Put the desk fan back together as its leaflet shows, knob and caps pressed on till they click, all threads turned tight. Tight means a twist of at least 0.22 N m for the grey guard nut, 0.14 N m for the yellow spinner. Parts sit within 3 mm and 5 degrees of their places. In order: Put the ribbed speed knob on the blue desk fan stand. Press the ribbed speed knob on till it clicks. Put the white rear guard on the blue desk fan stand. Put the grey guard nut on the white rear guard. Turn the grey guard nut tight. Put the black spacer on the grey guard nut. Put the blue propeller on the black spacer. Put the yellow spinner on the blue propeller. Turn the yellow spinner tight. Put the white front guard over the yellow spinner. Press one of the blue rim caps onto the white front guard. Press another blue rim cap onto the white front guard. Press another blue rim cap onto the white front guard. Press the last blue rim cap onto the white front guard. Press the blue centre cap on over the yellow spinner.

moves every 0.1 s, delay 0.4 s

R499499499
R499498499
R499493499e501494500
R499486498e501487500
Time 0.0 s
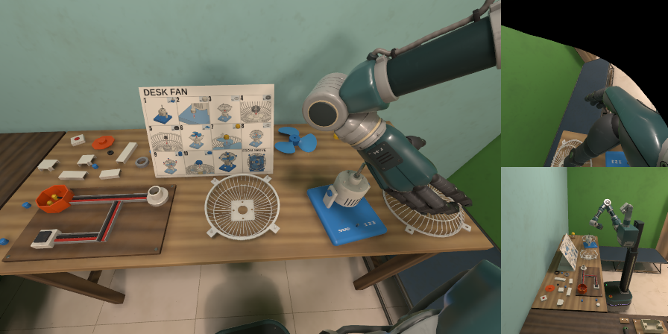C549 R582568307589542518511518402096t515488623i521606624m504606625r487607622l472604602e583497285

R499479498e501481500
R499475498e502478498
R499473499e502477498
R499474499e502477498
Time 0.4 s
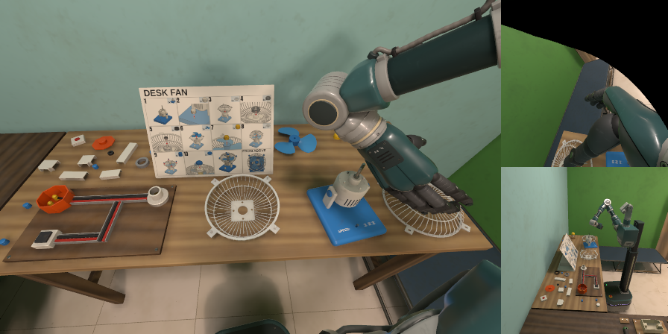C549 R582567307589542518511518402096t515488623i521606624m504606625r487607622l472604602e583496285

R499476499e501479500
R499477499e501479500
R499478499e501479500
R499479498e501480501
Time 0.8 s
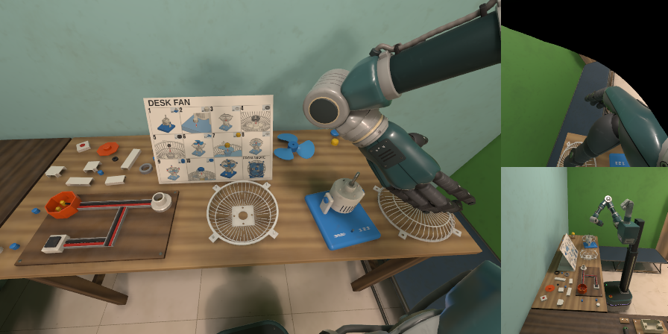C549 R582566307589542518511518402096t515488623i521606624m504606625r487607622l472604602e583496284

R499479498e501480501
R499479498e501480501
R499478499e501479500
R499478499e501479500
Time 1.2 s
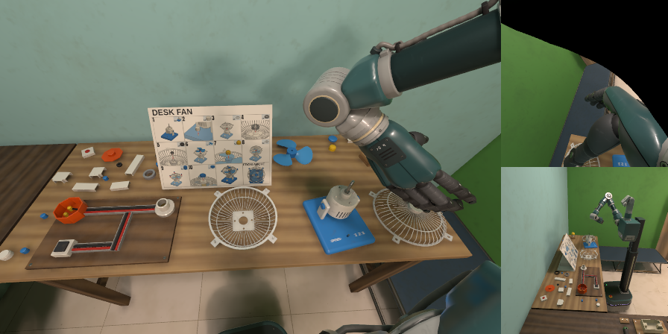C549 R582566307589542518511518402096t515488623i521606624m504606625r487607622l472604602e583496284

R499478499e501479500
R499478498e502480501
R499481498e501480503
R499486498e500484505
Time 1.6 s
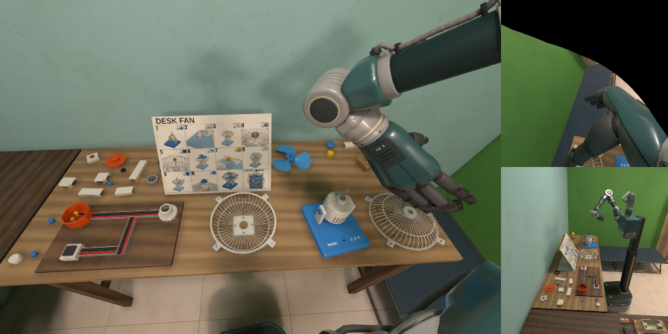C549 R582566307589542518511518402096t515488623i521606624m504606625r487607622l472604602e583496284

hold
hold
hold
hold
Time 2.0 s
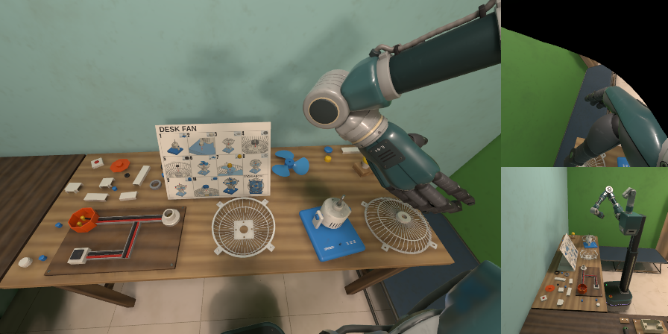C549 R582568307589542518511518402096t515488623i521606624m504606625r487607622l472604602e583497285

hold
hold
Ri499500500m500495500r500499500
Ri497500500m500471496r500482501l500495503
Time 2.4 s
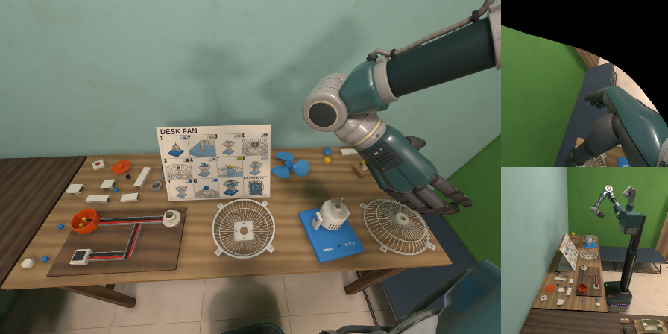C549 R582568307589542518511518402096t515488623i521606624m504606625r487607622l472604602e583497285

Ri495500500m501447477r501452490l503467506
Rm502449460r502438461l507440489
Ri497500500m502471456r502458450l507444459
Rm501490473r501484463l502473455
Rr501499482l501496474
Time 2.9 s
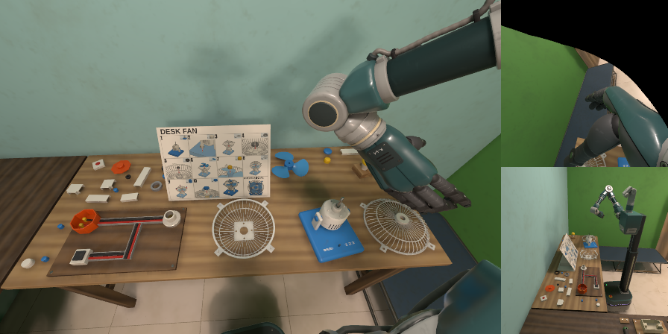C549 R582568307589542518511518402080t515488623i517605624m505562611r488569617l474581609e583497285

Rm500499497l500501493
Rr500500495l501500498
R500500499501500500500r500500498
R503501499503502501500l501500498
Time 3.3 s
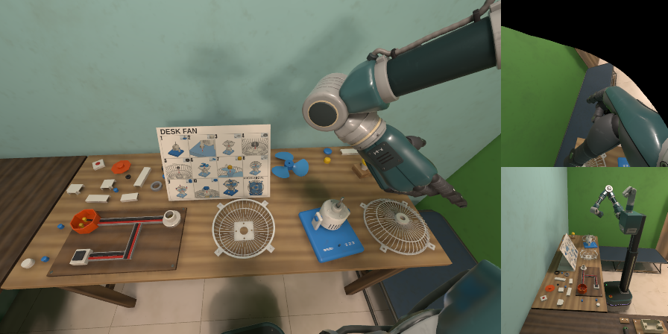C549 R582568307589542518511518402072t515488623i515605624m506544576r490540571l478539564e583497285

R507503498507504503500l500500498
R512507498511507504500
R516510497515509506500e523506482
R518514498518512507500l500500499e527508478
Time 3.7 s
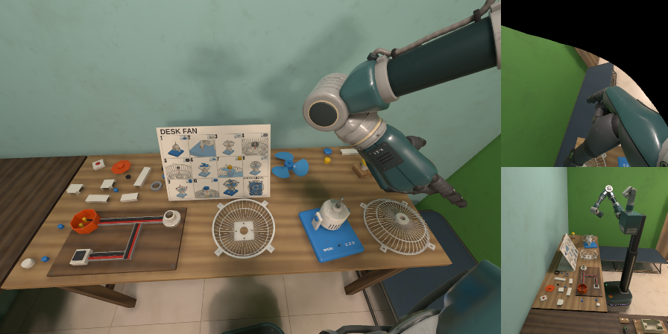C549 R583568307589542518510519402072t515488623i515605624m506543574r490540567l479539562e584497285

R519518499521514509500e532513474
R520524500523516511500e537520471
R519529502525517513500
R515534504526518514500
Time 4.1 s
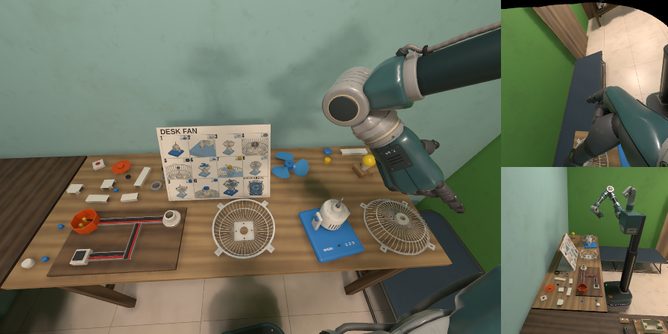C549 R589573307588545515496538408072t515488623i515605624m506543574r490540567l479539560e592499278

R509539508526520516500
R501544513526520518500e536548475
R491547518525520520500e534556479
R480547523524519521500e529561485
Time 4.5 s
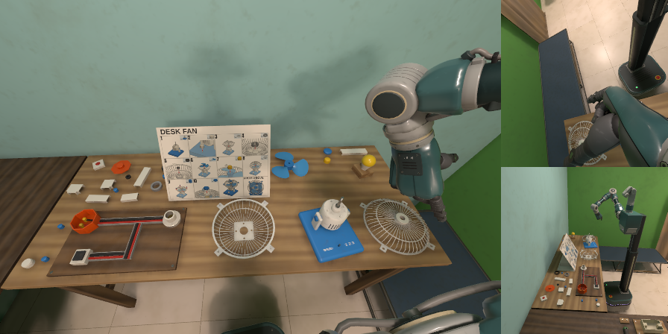C549 R597585308582556512467563430072t515488623i515605624m506543574r490540567l479539560e607509266

R469545529523518523500e522562492
R457542534521516524500e515562501
R446536538520514525500e508560509
R435529540518511525500
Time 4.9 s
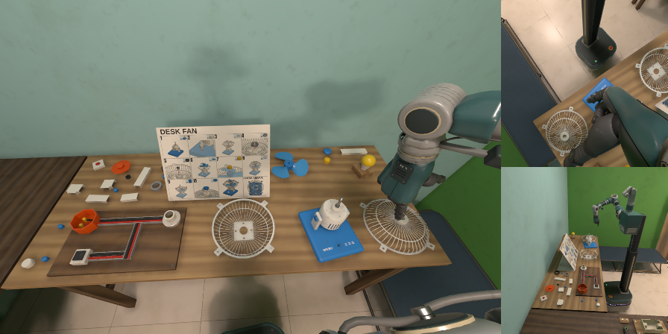C549 R592607317566574513430566472072t515488623i515605624m506543574r490540567l479539560e620530258

R427519540516508526500e495550524
R422511536514506525500e489543529
R419501533513504524500e485536532
R419495527511501523500e482528534
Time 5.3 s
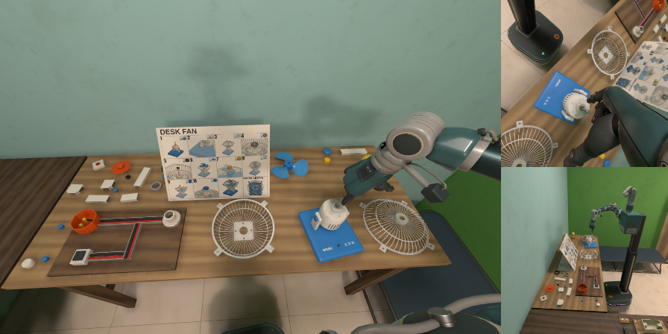C549 R572620331544587522411545500072t515488623i515605624m506543574r490540567l479539560e624556262

R422489521509499521500e480522534
R427485515508497518500e480517532
R434483509507496516500e480512529
R442482505506496514500e482507525
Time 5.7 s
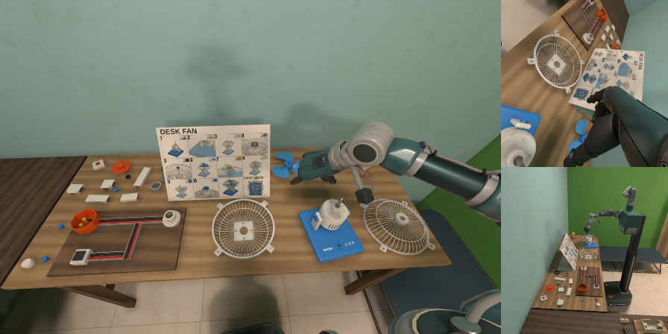C549 R539622345515592535401512511072t515488623i515605624m506543574r490540567l479539560e618573276

R452484501505496511500e484504521
R462486499504496509500e488502516
R473490498502497506500e491500512
R484494498501499504500
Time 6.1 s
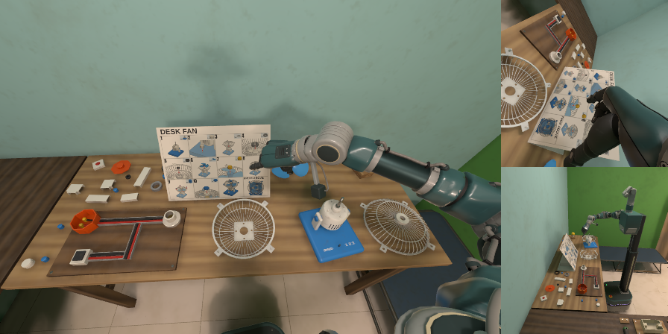C549 R512616351493590544401489507072t515488623i515605624m506543574r490540567l479539560e609579288

R493497498
hold
R499499499501499500500
hold
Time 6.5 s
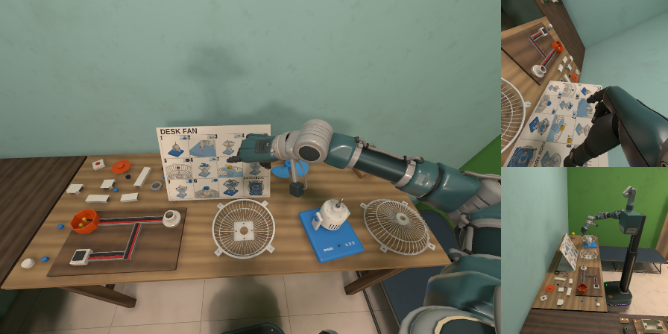C549 R500612351483587546402480502072t515488623i515605624m506543574r490540567l479539560e605579294

hold
B501502501
B503508504
B507517509
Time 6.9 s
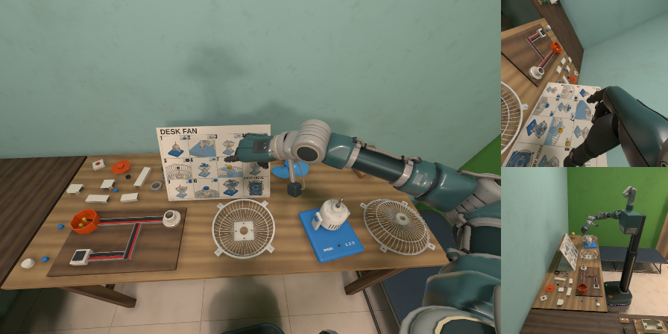C549 R499612351482587547402479501072t515488623i515605624m506543574r490540567l479539560e605579294

B511528514
B515538519
B518547523
B521554527
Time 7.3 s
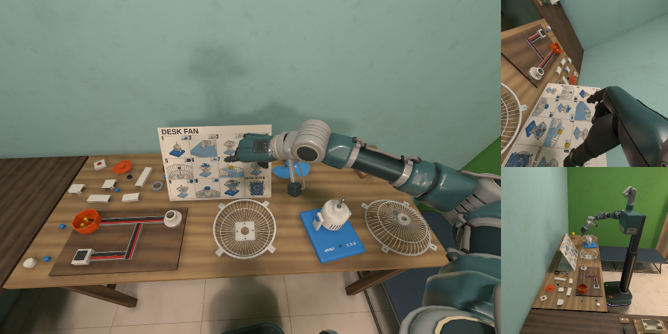C549 R498612351482587547402478501072t515488623i515605624m506543574r490540567l479539560e603580295

B523559529
B524564531
B525567533
B525568534
